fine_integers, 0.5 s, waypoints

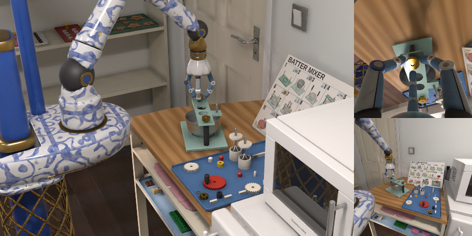R 519 55 929, 0 -1 -100, 49 -87 1, 37, tips 0 -26 147, 23 13 147, -23 13 147. Base. Camera -266 -1564 1753, 35 82 -45, 91 -41 -4
51871,5473,92885,30264,7868,-29,3663,0,-2642,14692,2261,1293,14693,-2297,1316,14661,0,0,0

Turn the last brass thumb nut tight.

51917,5667,92831,21734,22513,-52,3635,0,-2611,14682,2254,1284,14697,-2267,1297,14650,3,2,1
